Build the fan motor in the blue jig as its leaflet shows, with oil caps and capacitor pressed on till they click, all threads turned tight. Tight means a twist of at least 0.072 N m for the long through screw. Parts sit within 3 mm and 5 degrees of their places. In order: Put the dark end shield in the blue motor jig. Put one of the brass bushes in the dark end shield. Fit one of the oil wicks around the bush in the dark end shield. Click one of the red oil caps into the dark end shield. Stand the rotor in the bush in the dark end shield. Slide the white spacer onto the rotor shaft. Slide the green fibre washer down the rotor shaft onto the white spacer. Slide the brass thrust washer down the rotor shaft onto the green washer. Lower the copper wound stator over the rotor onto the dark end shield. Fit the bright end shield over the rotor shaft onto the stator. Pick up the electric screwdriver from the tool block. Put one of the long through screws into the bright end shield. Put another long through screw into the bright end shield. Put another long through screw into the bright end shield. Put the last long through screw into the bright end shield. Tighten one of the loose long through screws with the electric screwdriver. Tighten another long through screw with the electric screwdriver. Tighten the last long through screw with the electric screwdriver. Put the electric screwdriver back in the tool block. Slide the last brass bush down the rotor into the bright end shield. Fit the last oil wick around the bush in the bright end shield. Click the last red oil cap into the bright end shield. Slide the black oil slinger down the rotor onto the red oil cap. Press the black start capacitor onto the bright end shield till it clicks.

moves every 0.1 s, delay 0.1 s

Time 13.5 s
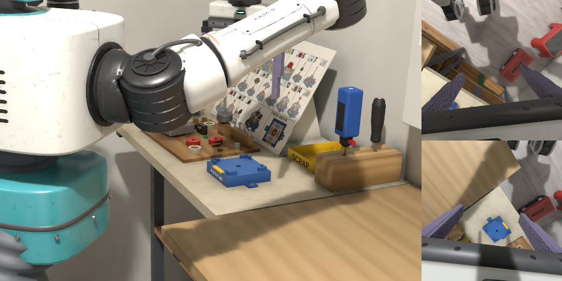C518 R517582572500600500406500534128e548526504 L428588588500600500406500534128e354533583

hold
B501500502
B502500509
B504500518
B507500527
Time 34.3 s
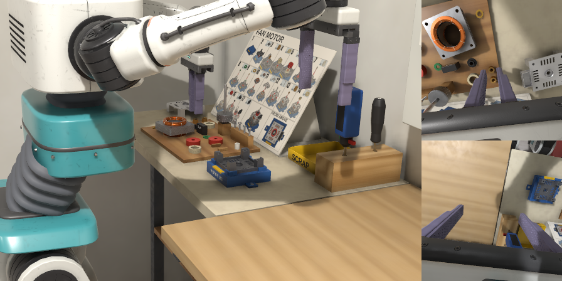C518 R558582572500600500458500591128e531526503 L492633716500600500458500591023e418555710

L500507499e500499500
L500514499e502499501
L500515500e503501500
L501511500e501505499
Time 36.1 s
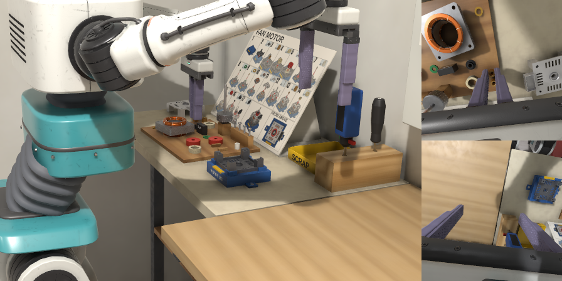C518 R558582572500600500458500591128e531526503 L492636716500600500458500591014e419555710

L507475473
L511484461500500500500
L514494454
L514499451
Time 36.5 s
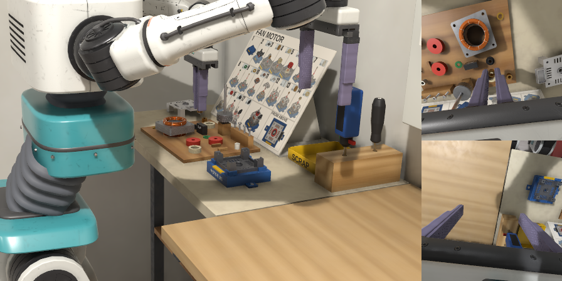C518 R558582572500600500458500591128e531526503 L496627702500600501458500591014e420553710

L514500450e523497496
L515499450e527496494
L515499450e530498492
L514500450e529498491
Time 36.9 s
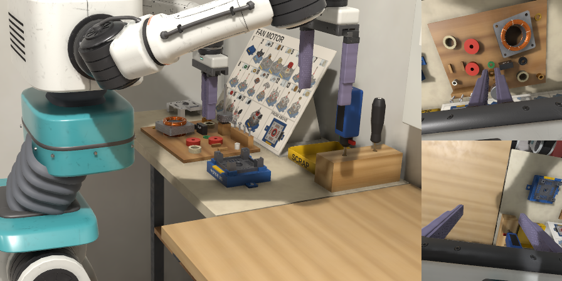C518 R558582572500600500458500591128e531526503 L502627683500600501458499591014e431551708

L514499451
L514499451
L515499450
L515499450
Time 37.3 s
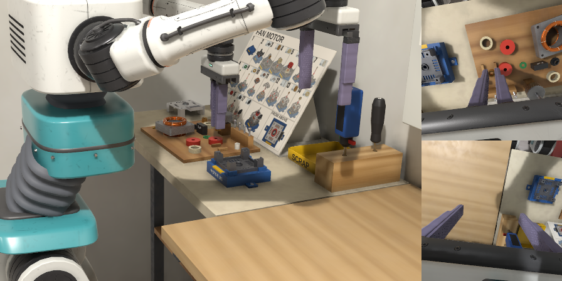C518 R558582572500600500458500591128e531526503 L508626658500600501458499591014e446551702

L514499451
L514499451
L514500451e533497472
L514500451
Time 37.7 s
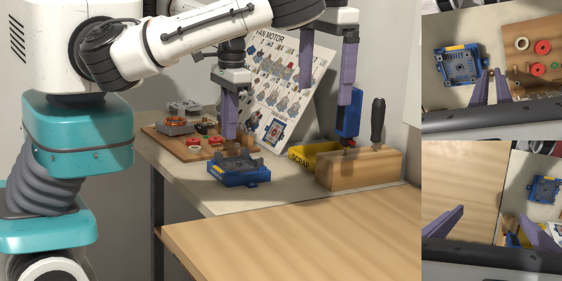C518 R558582572500600500458500591128e531526503 L515626636500600500458499591014e461551692

L513500454
L510506467
L506512482
L502510493
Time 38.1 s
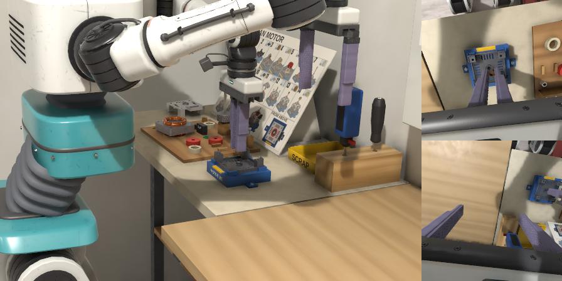C518 R558582572500600500458500591128e531526503 L519628619500600501458499591014e474551679

hold
hold
hold
L500505501
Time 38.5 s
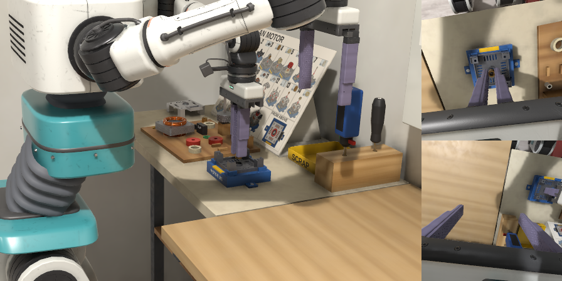C518 R558582572500600500458500591128e531526503 L520630618500600500458500591014e475553678

L500510501
L500511501
L500509500
L500505500
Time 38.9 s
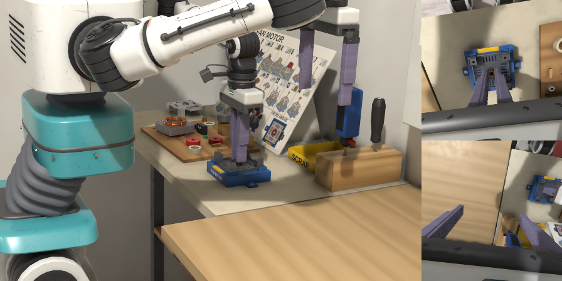C518 R558582572500600500458500591128e531526503 L520633618500600500458500591014e475554678

hold
hold
L500501500500500500510
hold
hold
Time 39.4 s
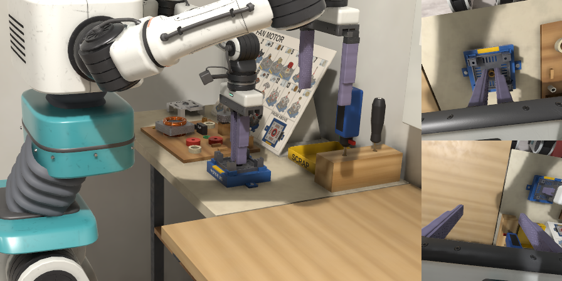C518 R558582572500600500458500591128e531526503 L520634618500600500458500591016e475555678

hold
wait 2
L500489500
L499479502
L494476508500497500500
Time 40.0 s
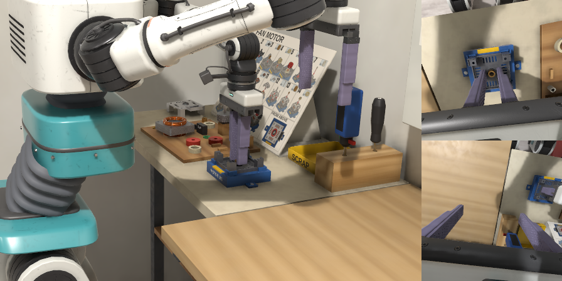C518 R558582572500600500458500591128e531526503 L520633618500600500458500591024e475554678

L487480517500493500516
L480492527500488500500
L474504534500484500500
L471511539500483501500
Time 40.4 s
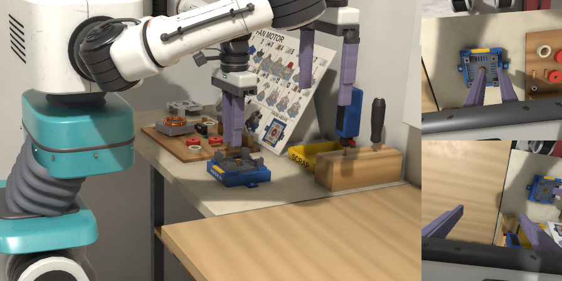C518 R558582572500600500458500591128e531526503 L514625626501600500449500586037e468550685

L469512540500482501500
L469511540500482501500
L471510539500484500500e457501525
L477508531500487500500
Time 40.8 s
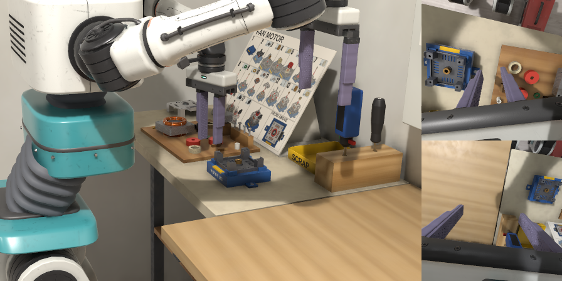C518 R558582572500600500458500591128e531526503 L501630643500600500427500569040e451552699

L484505521500491501500
L491503511501495501500
hold
hold
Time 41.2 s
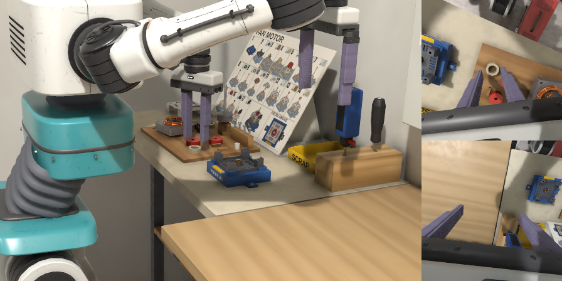C518 R558582572500600500458500591128e531527503 L494632653501600500418501557040e440553705

hold
hold
L500509500
L500517500
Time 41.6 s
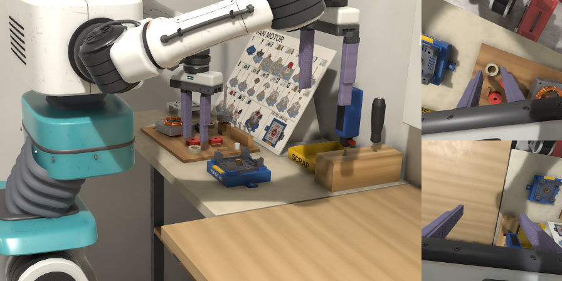C518 R558582572500600500458500591128e531527503 L493632653500600500418500557040e440553705

L500517500
L500513500
L499507500
L500502500
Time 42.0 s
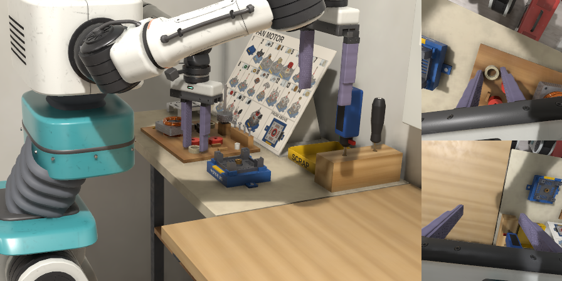C518 R558582572500600500458500591128e531527503 L493639653500600500418500557040e441556704

hold
L500500500500500500497
hold
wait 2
L500500500500500500497
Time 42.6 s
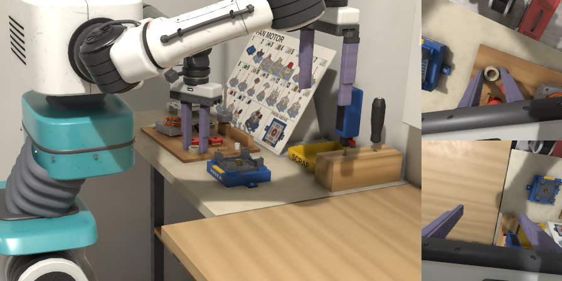C518 R558582572500600500458500591128e531527503 L493640653500600500418500557037e441556704

hold
L500500500500500500497
hold
L500500500500500500497
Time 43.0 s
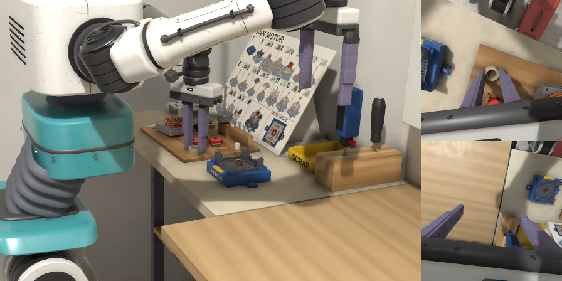C518 R558582572500600500458500591128e531527503 L493640653500600500418500557032e441556704

hold
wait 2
L501491499500500500497
L503481496
L509475488500501500500
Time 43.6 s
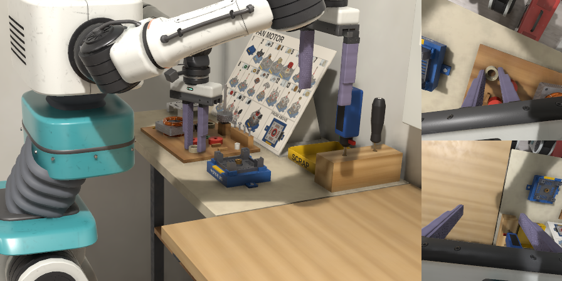C518 R558582572500600500458500591128e531527503 L494638653500600500418500557029e441556704

L515475480500503500500
L516483479500508501497
L516493480500514501500
L520498474500517500500e529497483
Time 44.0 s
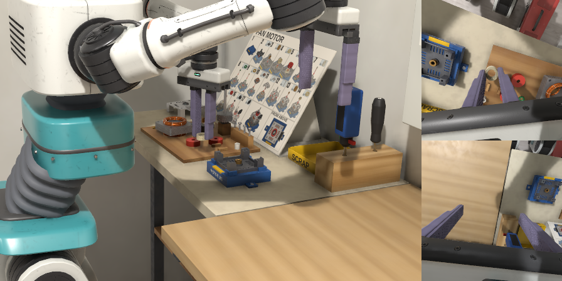C518 R558582572500600500458500591128e531527503 L499628646500600500422500562027e448552701

L526498465499517499500e536495475
L530498461499517499500e538498470
L529499462500516500500
L525499467500516500497
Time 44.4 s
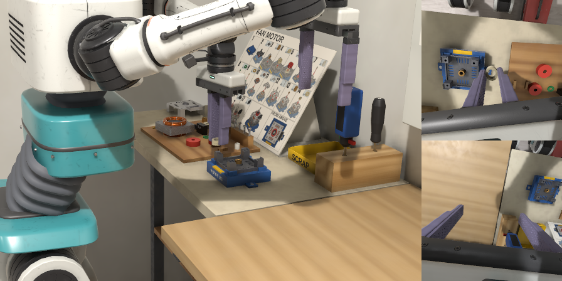C518 R558582572500600500458500591128e531526503 L510627632500600500440500580026e463550690

L521500473500515499500
L515506481500509499500
L509512489
L504509495
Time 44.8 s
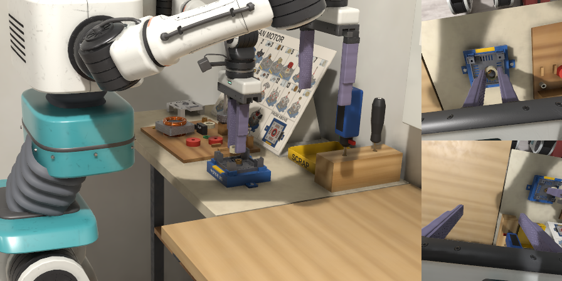C518 R558582572500600500458500591128e531526503 L519628620499600501458499591026e474552679

hold
L500500500
hold
hold
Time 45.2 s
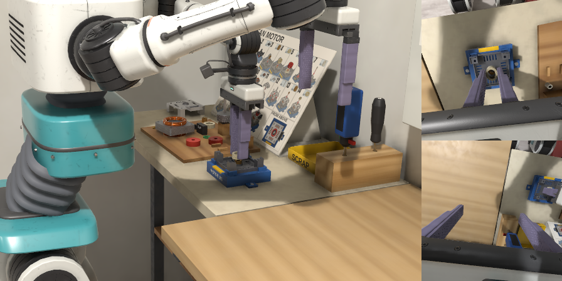C518 R558582572500600500458500591128e531526503 L520631618500600500458499591025e475553677

hold
L500504500
L500507501
L500508501
L500508500
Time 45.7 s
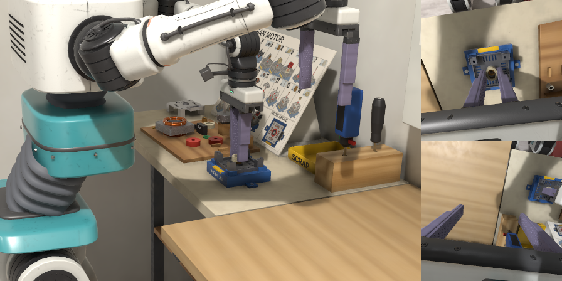C518 R558582572500600500458500591128e531526503 L520633619500600500458500591025e475554677

hold
hold
L500502500500500500516
hold
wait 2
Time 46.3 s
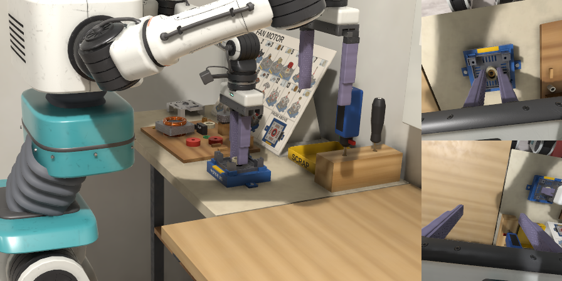C518 R558582572500600500458500591128e531526503 L520634619500600500458500591025e475555677

L500501500
hold
hold
hold
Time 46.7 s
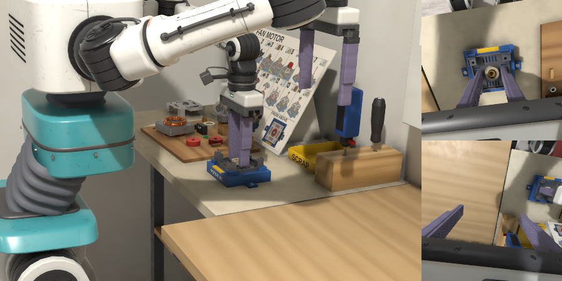C518 R558582572500600500458500591128e531526503 L520634619500600500458500591041e475555677

L500490500
L500480501
L498476509500498500500
L496478517500495500500
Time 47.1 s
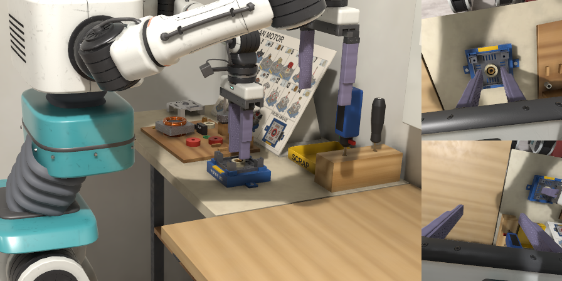C518 R558582572500600500458500591128e531526503 L520629619500600500458500591041e474553678

L495488520499489500500
L494498520499484500504
L494504524500482501500
L493506528501483501500
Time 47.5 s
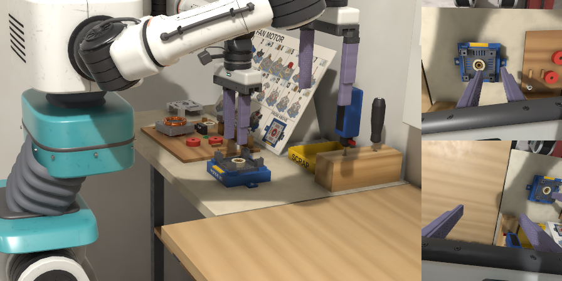C518 R558582572500600500458500591128e531526503 L517625628501600500441501581041e469550684

L492506530500483500500
L492505530500482500500
L492505530500482500500
L492506530500483500500
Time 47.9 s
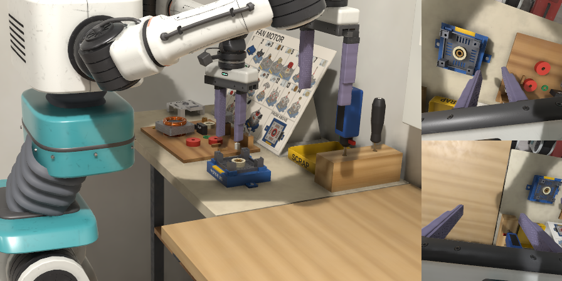C518 R558582572500600500458500591128e531526503 L514627641500600500422500562045e461551692

L492506531500483500500e481500513
L493505531501483501500e480498513
L493504530500482500500e481499511
L492505530500482500500
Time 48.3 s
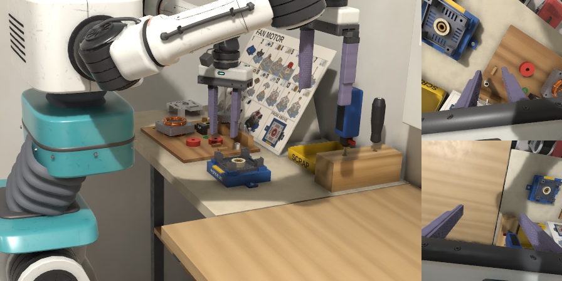C518 R558582572500600500458500591128e531526503 L511629653500600500410500543045e452552699

L492505530500483500500
L493505529501484500500
L494505523501487500500
L496503516500491501500
